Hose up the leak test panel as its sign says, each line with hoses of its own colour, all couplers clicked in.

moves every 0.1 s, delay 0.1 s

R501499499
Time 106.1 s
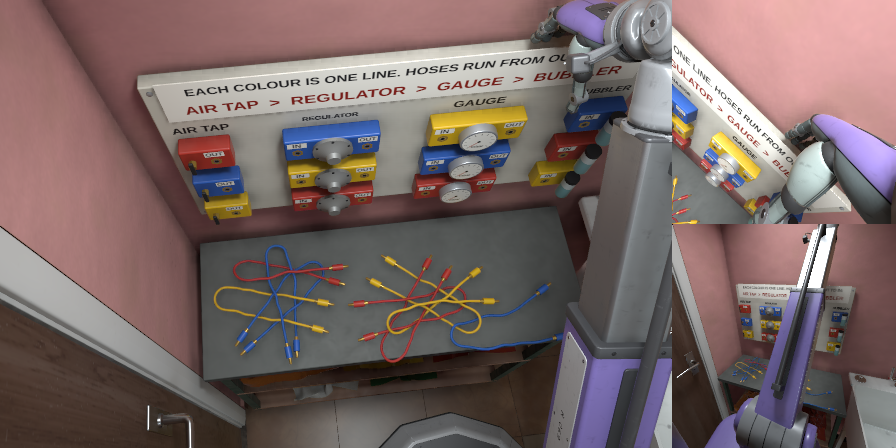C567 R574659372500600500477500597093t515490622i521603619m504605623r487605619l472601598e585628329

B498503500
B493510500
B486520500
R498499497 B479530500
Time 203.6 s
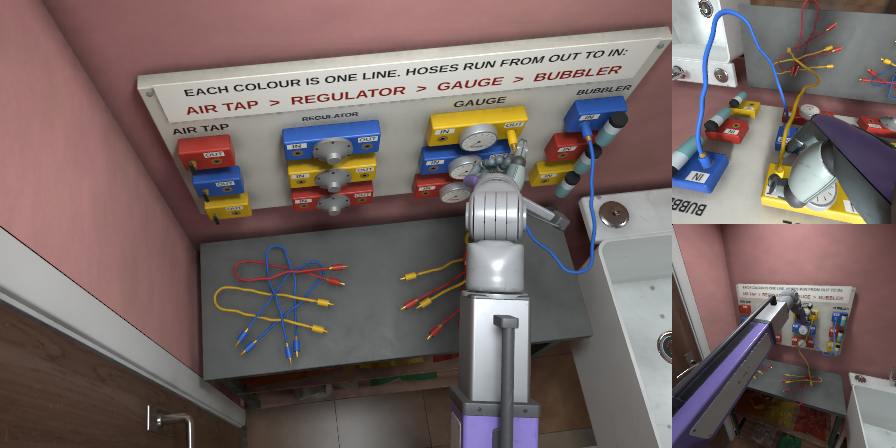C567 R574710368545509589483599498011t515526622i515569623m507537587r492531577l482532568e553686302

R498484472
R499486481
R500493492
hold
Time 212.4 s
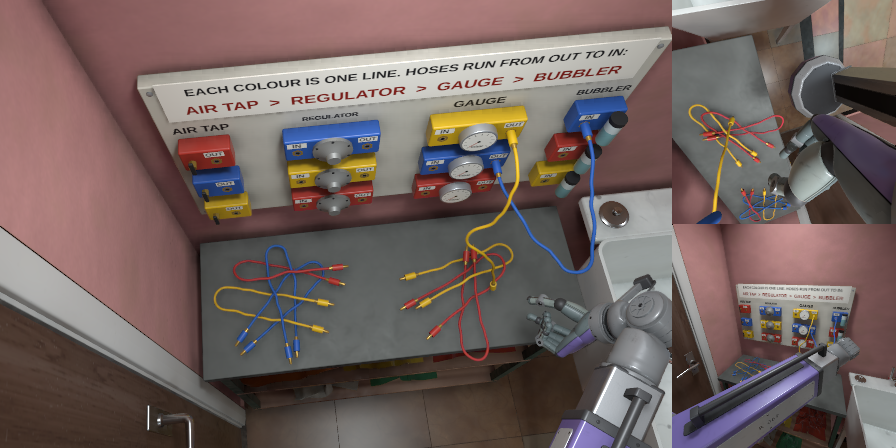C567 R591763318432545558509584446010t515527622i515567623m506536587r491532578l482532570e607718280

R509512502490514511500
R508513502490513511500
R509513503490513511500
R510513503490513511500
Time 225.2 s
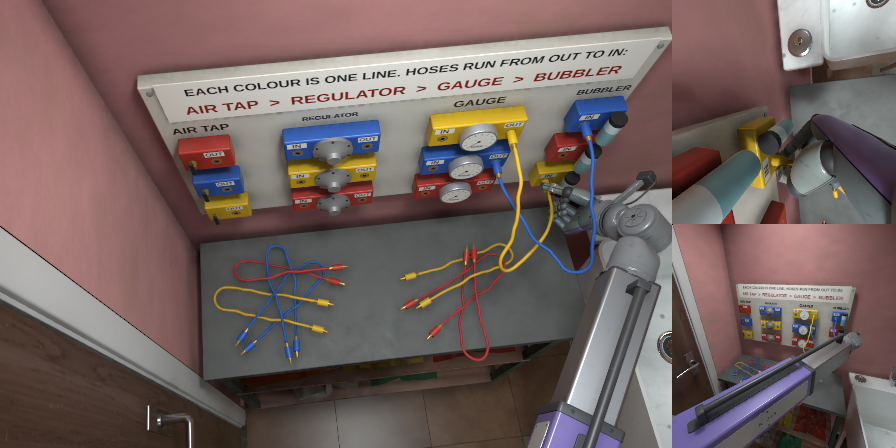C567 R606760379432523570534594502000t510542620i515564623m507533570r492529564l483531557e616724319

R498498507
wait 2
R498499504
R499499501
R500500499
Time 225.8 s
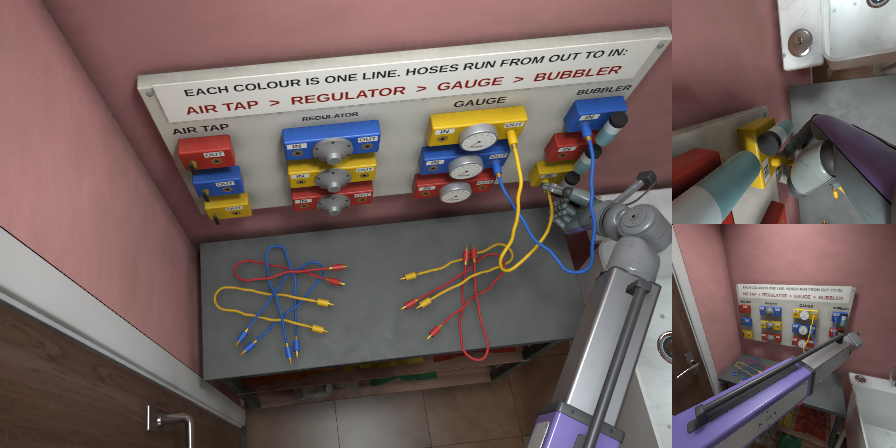C567 R606761379432523570534594503000t510542620i515564622m507533570r492529564l483531557e616725319

R500500497
R500499497
hold
hold
R500499499t507529483i507462483m500500501r499500500l500500502
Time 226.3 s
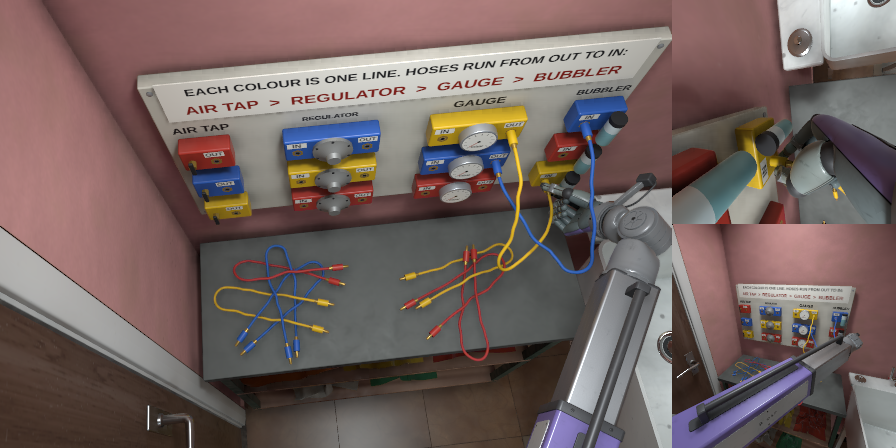C567 R606761379432522570534594503000t512541621i516563622m507533570r492529564l483531557e616725318

R499499500500500500500t505513493i504478493m500500506r499500504
Rt503494500i500498500m500502509r499501509l500500508
R500499500t503487501i499506501m499503511r500501507l500501512
R500500500t503486501i498507500m499503509r500501505
R500500499t501490501i498506500m499502507r500501505l500502507
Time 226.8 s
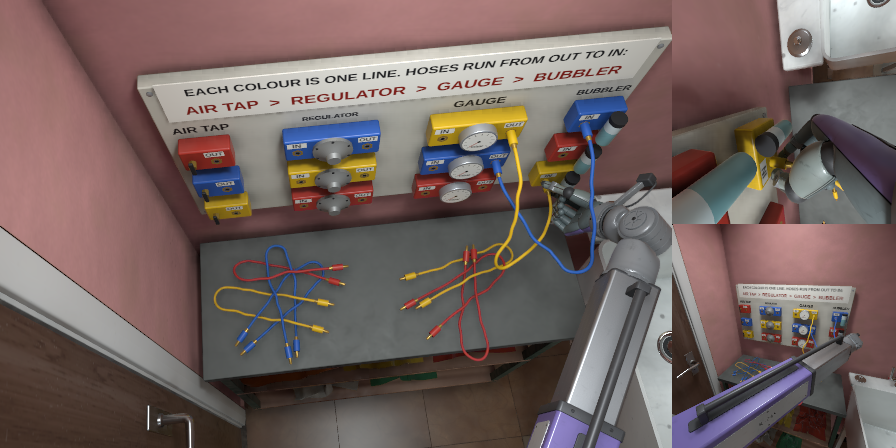C567 R606761379432522570534594503003t515532621i516566623m506535580r492530573l482531566e617725318

R502500496t500497500i499502500m500501505r499502506
R504499491m500501502r499502506l500502505
R506497485i500499500m500500501r499502504
R508495480l500500501
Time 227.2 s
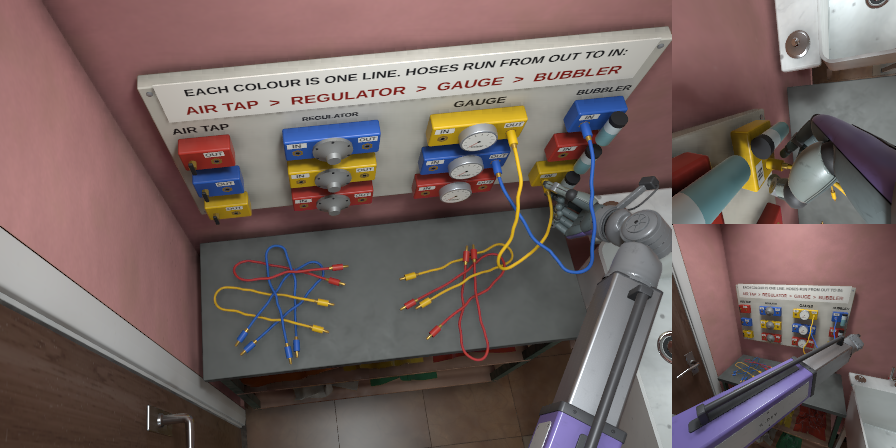C567 R607761377432522570534594503012t515526622i515569623m506536586r491532580l482533572e617725317

R509488476r500500499l501500499
R508482475r500499497
R504485482
hold
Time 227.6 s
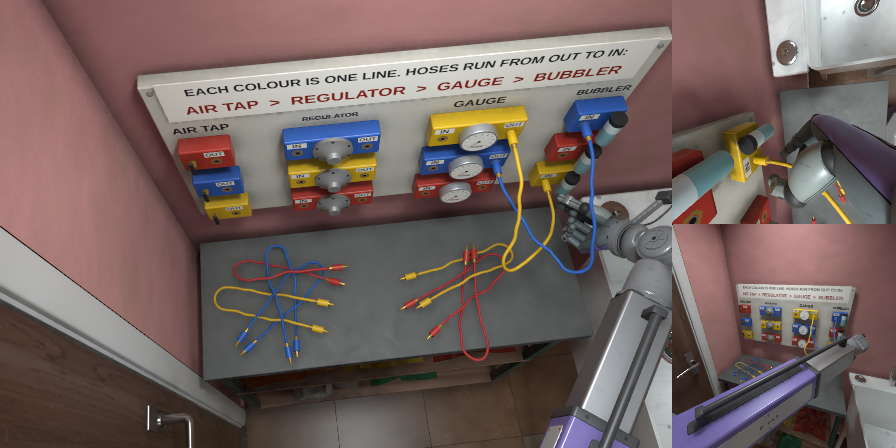C567 R611756368432522570534594503011t515526622i515569623m506536586r491532580l482533571e620722308

hold
hold
hold
hold
R504499489502497499500t500501500i500499500
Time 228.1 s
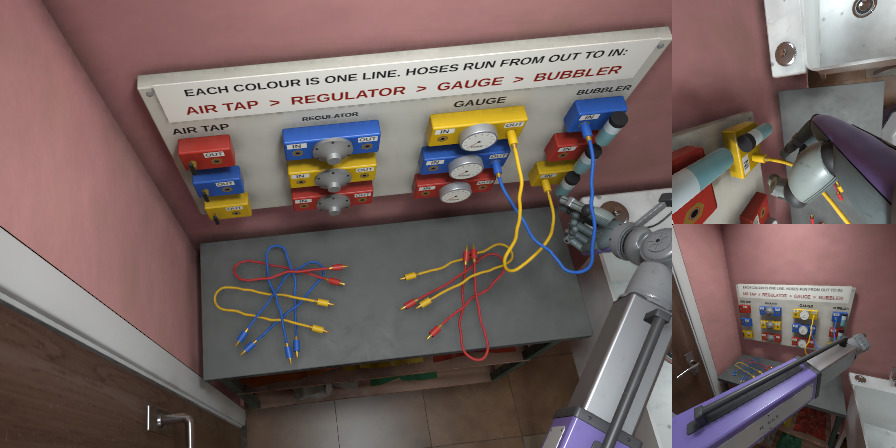C567 R611756367432522570534594503011t515526622i515569623m506536586r491532579l482533571e620721307

R508500479504494498500
R510503472506490497500t500501500
R508506471508488496500
R505509471510486494500
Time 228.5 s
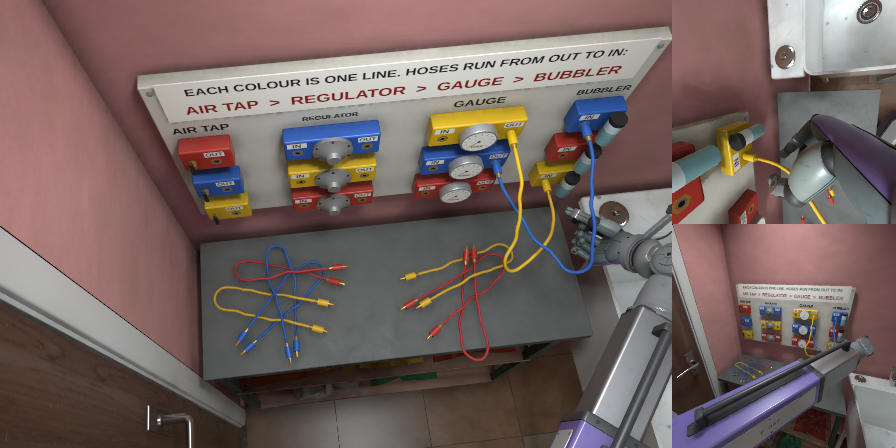C567 R613756360428521566536593510010t515527622i515568623m506536586r491532579l482533571e623722301

R503511472511485493500
R500512474511484493500
R498512475511484494500
R495513477511484493500
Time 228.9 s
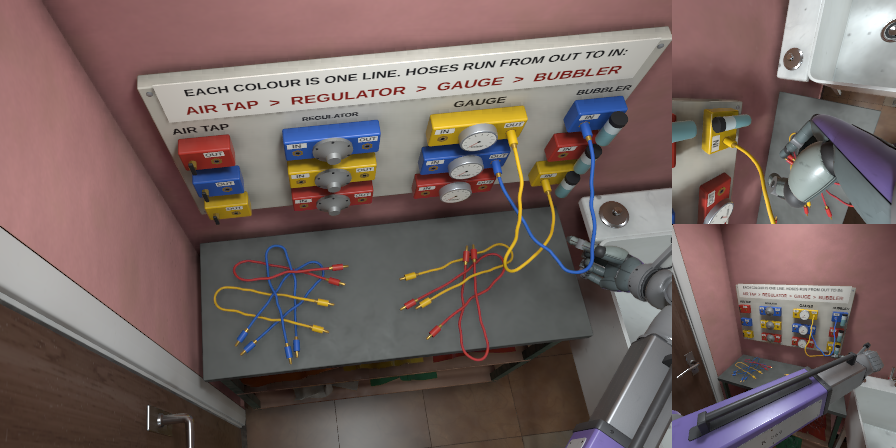C567 R614761348417519553540586531010t515527622i515568623m506536586r491532579l482533571e628729291

R494514478511485493500
R491515480511485492500
R489515481511485492500
R488515482511485492500
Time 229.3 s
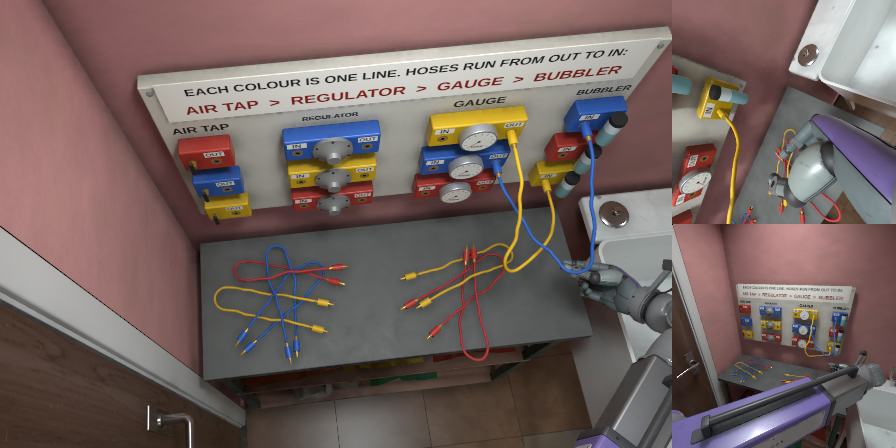C567 R611767339409521537539576553010t515527622i515568623m506536586r491532579l482533571e629736284

R486515484511485492500
R484516486511485492500
R482516487510485492500
R481516489510485491500
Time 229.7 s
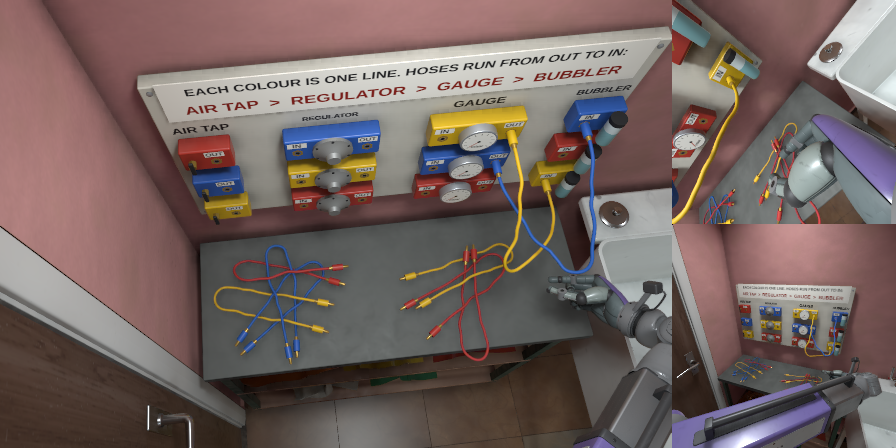C567 R605774332406527521534562571010t515527622i515568623m506536586r491532579l482533571e627743280

R479517490510485491500
R478516493511485491500
R476516495511485491500
R475516497510485492500
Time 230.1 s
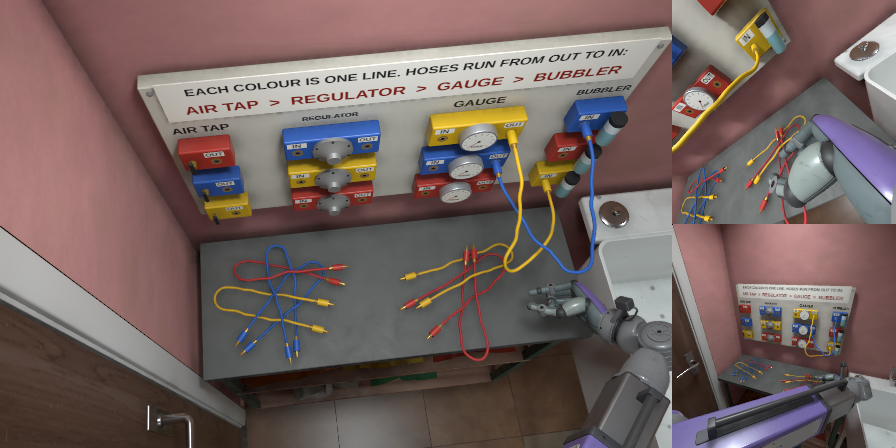C567 R597781328407537506524546585010t515527622i515568623m506536586r491532579l482533571e622748280

R475515498510485492500
R474515500510485492500
R473515502510485491500
R472515505509485491500
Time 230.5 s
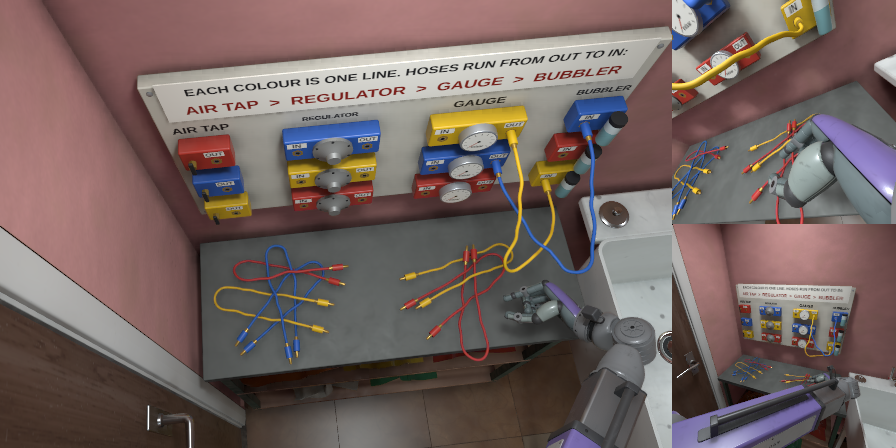C567 R587788327412548493509531595010t515527622i515568623m506536586r491532579l482533571e616753283

R471514506509485492500
R470514508509484493500
R470514510510484493500
R470513512510484492500
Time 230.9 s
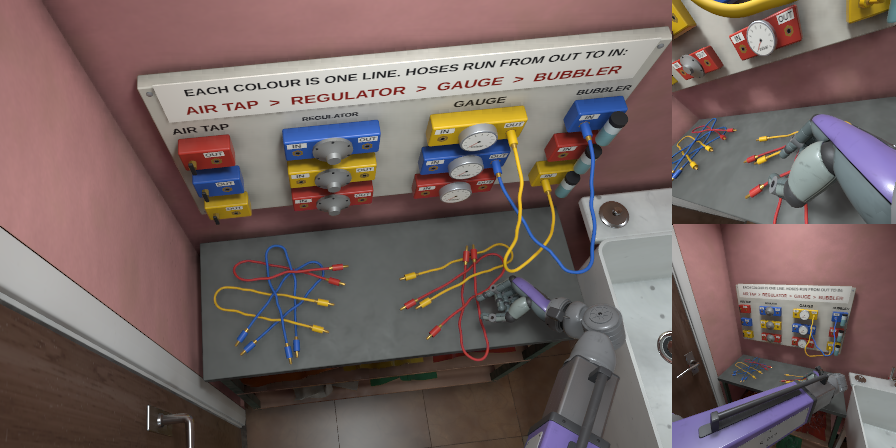C567 R575795329422559481491519598010t515527622i515568623m506536586r491532579l482533571e607757289

R469513514509484492500
R468513515509484493500
R469513516509484494500
R470512515508485495500
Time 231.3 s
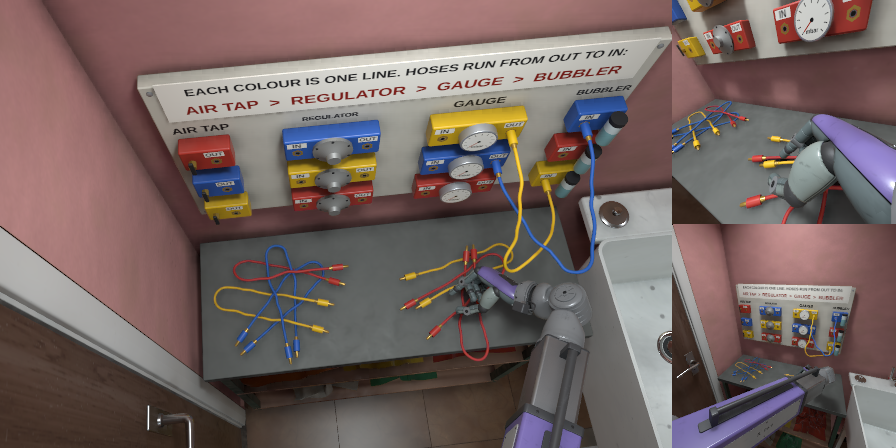C567 R563801334434570473470508595010t515527622i515568623m506536586r491532579l482533571e597760300

R472512514507487495500
R476512510506489496500
R481511506505492498500
R489507503503496499500
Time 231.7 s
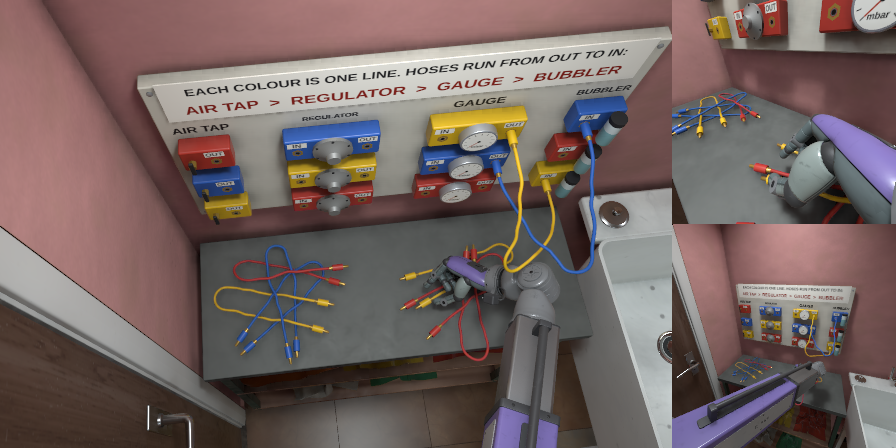C567 R552806340445578469452502588010t515527622i515568623m506536586r491532579l482533571e588763310

hold
hold
hold
hold
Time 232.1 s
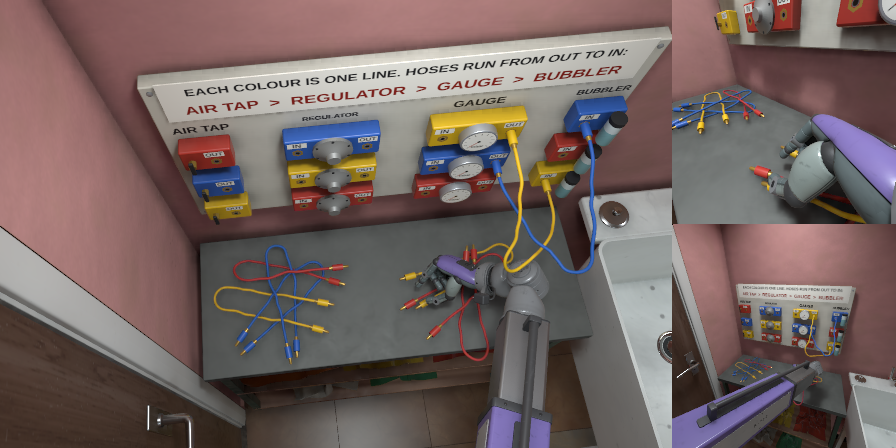C567 R550808341447579469449500586010t515527622i515568623m506536586r491532579l482533571e586764311

R496506496501501499500
R491513493501501498500
R488516492501501498500
R488516493501501499500
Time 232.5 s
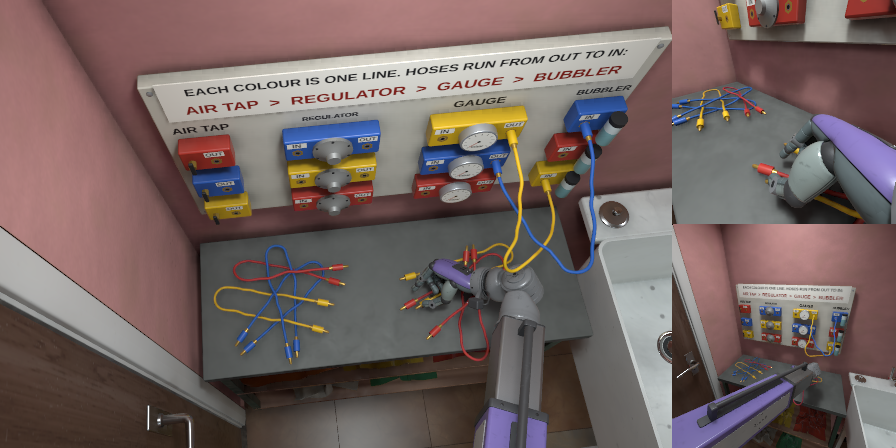C567 R547812339448580470450500587010t515527622i515568623m506536586r491532579l482533571e584766309

R490514494
R492511495
R496506497
hold
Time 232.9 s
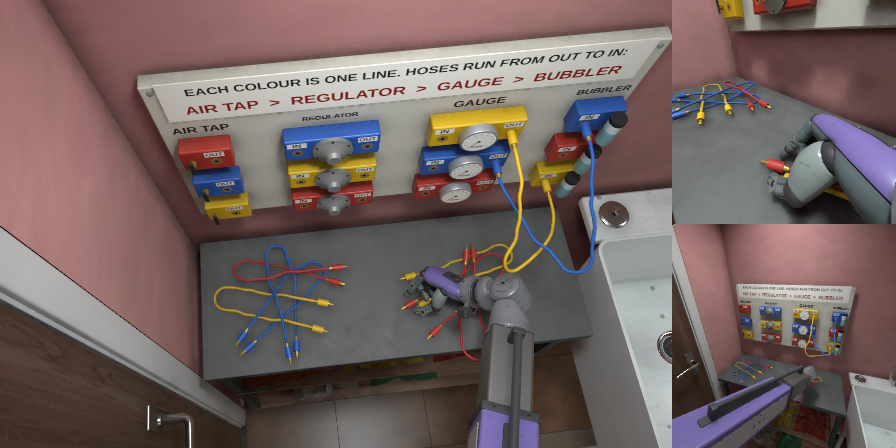C567 R544817337448580471451500587009t517528621i515568623m506536586r491532579l482533571e580771307

Rt498500501
Rt497500501
hold
hold
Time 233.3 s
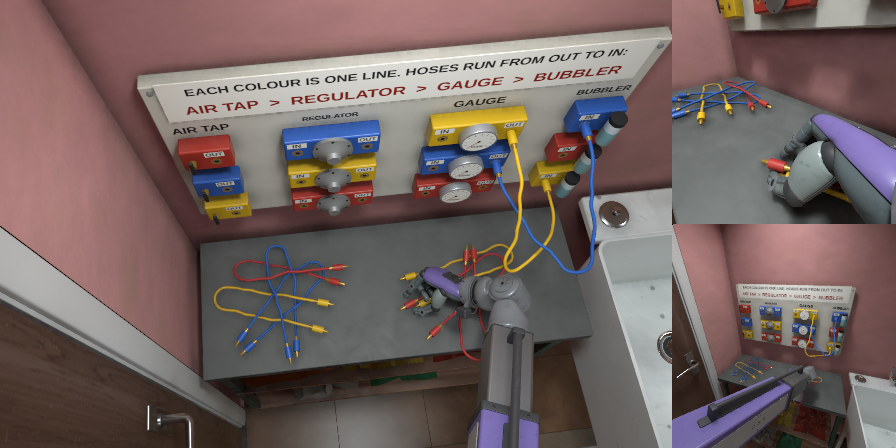C567 R544817337448580471451500587009t517528622i515568623m506536586r491532579l482533571e580771307

Rt498502500i501495499
Rt498504500i501494499
Ri500497499
R499502499t498504500i500501500
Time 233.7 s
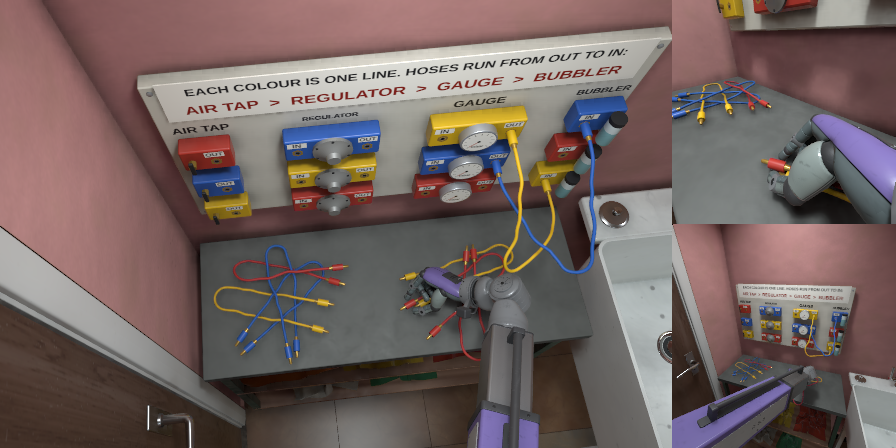C567 R544817337448580470450500587005t517530622i516563622m506536586r491532579l482533571e580771307

Rt498504500i500503501
Rt497504500
Rt497504500i499506501
Rt497504500
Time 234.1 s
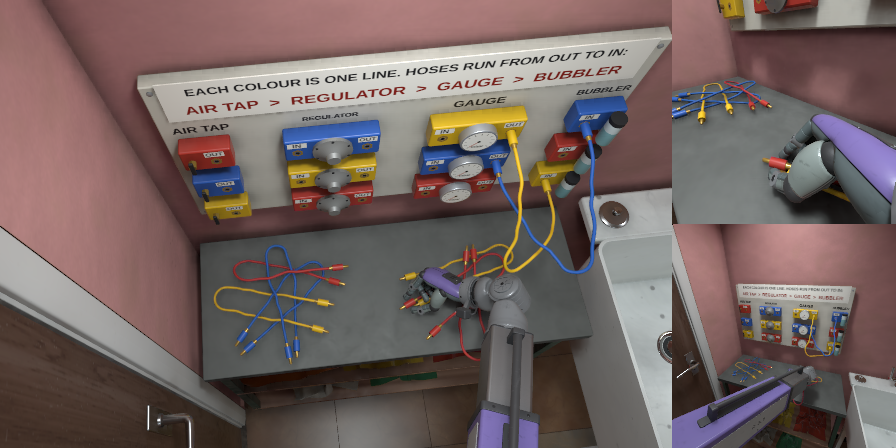C567 R543817337448580470451500587003t518533622i516566623m506536586r491532579l482533571e580771306

Rt497504500
Rt497504500
Rt497504500
Rt497505500
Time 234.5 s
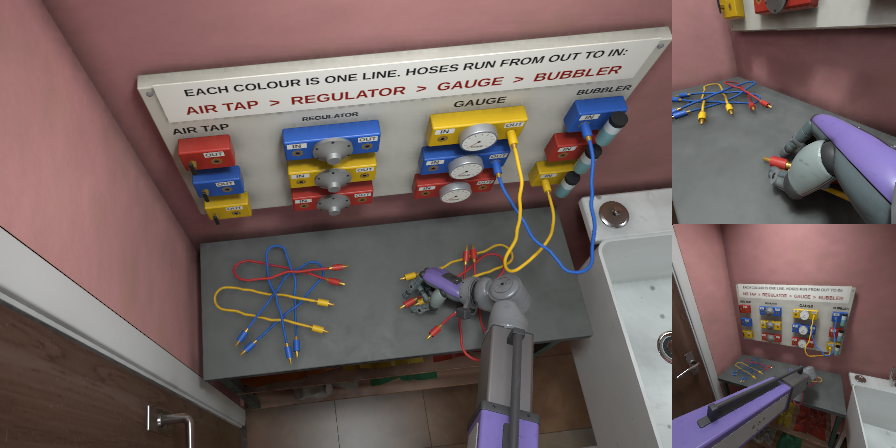C567 R543817337448580471451500587002t518535623i515569623m506536586r491532579l482533571e580771306

Rt497505499
Rt497506499
hold
Rt497504500
Rt497504500
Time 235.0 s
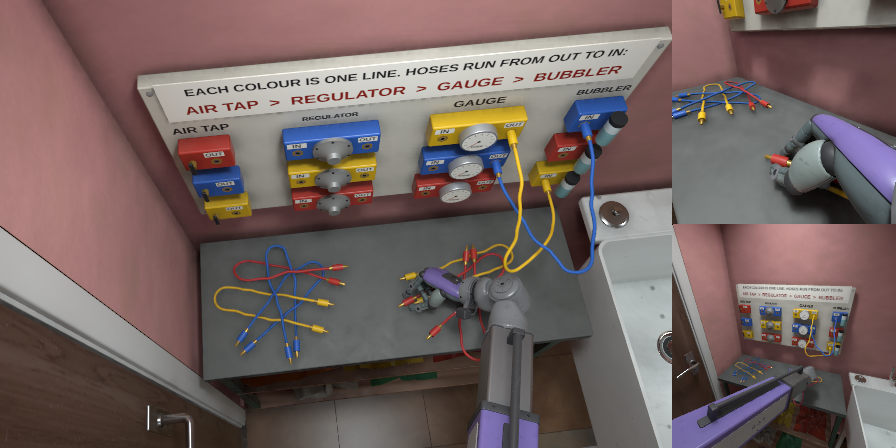C567 R543817337448580471451500587000t518540622i515569623m506536586r491532579l482533571e580771306

Rt497504498i501493499
Rt499514493i503481496m500499497r501499496l501499497
Rt500524487i504471492m500498496l501499496
Rt501527485i505470491m500498496r500499496l502499496
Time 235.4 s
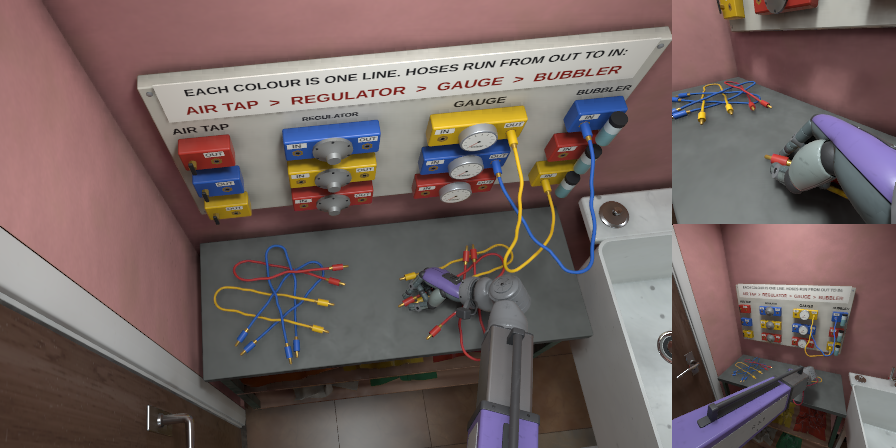C567 R543817337448580471451500587000t519541622i516567623m506536586r491532579l482532570e580771306

R501501500499500500500m501498496r500499496l502499496
R501499500498500502500t501526486m501498496r500499496l501499496
R502496500497500504500i505473491m501498496r500499496l501499496
R502491500496500507500t501524487i504478493m500499496r500499496l501499496
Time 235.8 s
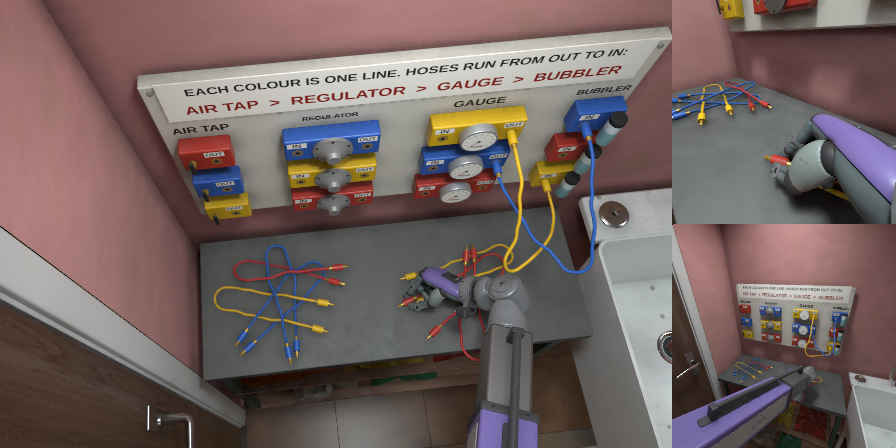C567 R543817337447579470451500587000t518541622i515564622m507534582r492530574l484531564e580771307

R502485500494500511500t499516492i502487497m500499496r500499496l501500496
R502482500492500514500t499514494i501491498m500499496r500499496
R502479501490500516500t499515493m500499496r500499496
R502482501492500513500t500516493m500499496r500499496l500500499
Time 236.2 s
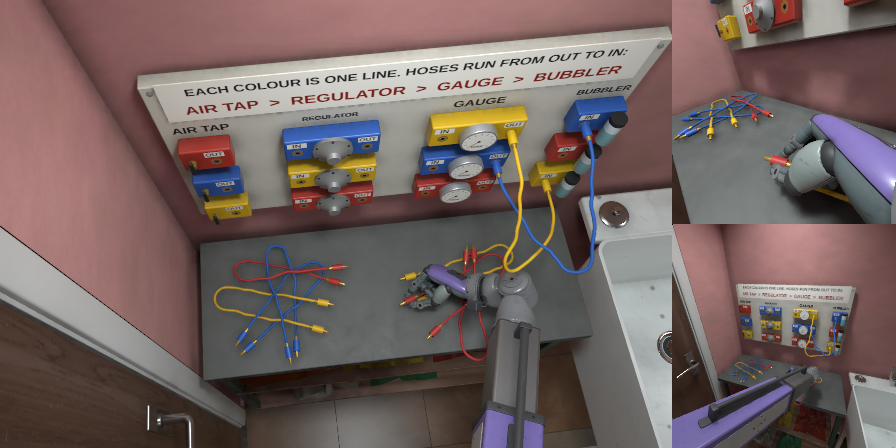C567 R543812337437569464451500587000t518540622i516564622m507533579r492529569l484530559e584772309

R501490500496500507500t501517493i502489498m500499496r500500496l500501499
Rt501515494i501490498m500499496r500500496l500501499
R500499499m500499496
Rm500500496r500500497
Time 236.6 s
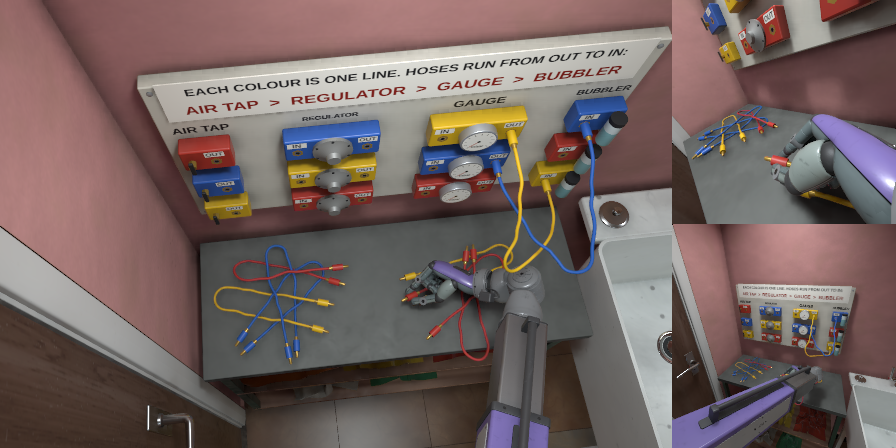C567 R544807337429558460451500587000t517540622i515564623m507532574r492529566l484531557e587772312

R500498499500500501500
R498492498498500504500
R495485497495501507500
R490478493492502510500
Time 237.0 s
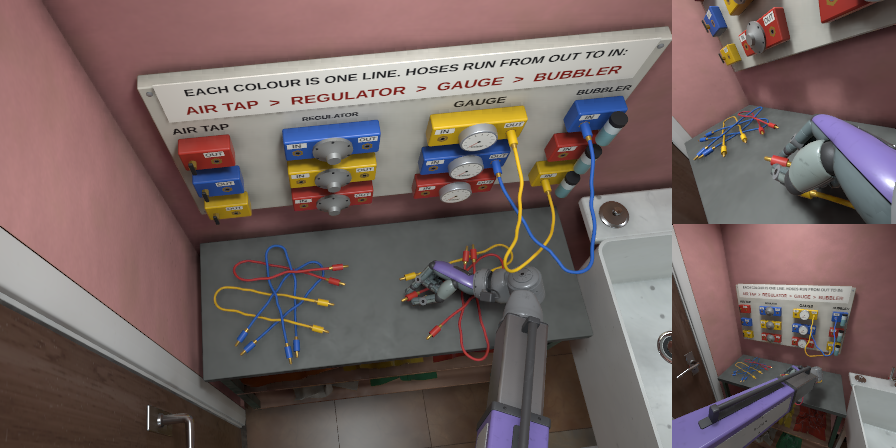C567 R543806337428556459451500587000t517540622i515564622m507532571r492529565l483531556e588772312

R484474488490502512500t502515493m500500499
R478469484488503513500
R475467483487505513500
R475464482486506512500t502516493i501489498
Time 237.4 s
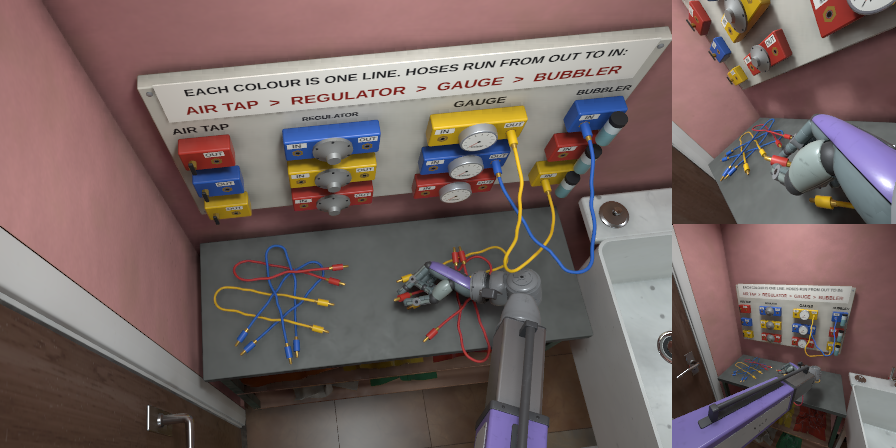C567 R537795333419539456453504588000t518540622i515564623m507533570r492529565l483531556e585770309

R476461483485506511500t503519491i502485496
R478457485484507511500t503521490i503482496
R480454488484507510500t503523488i503479494
R484451491484508509500t503524487i504475492
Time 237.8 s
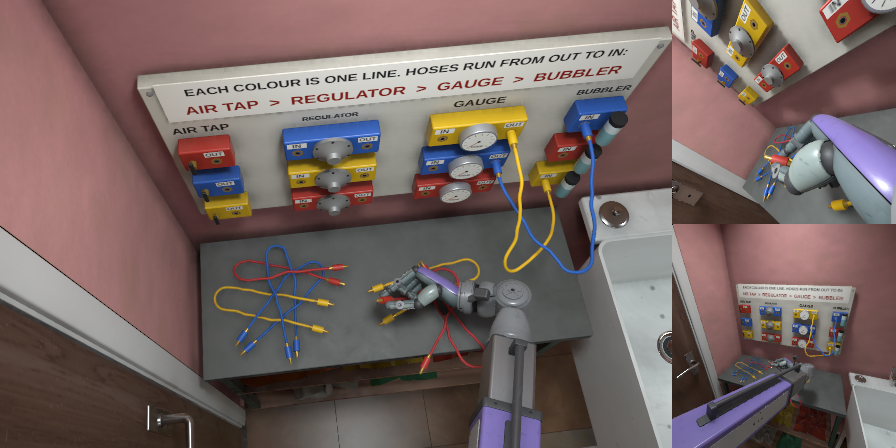C567 R527779327411517458460516590000t518542621i515566623m507533570r492529565l483531556e577762299

R487448494484508507500t503526486i505472491
R492446497484508506500
R495445499484508505500
R499444502485508504500
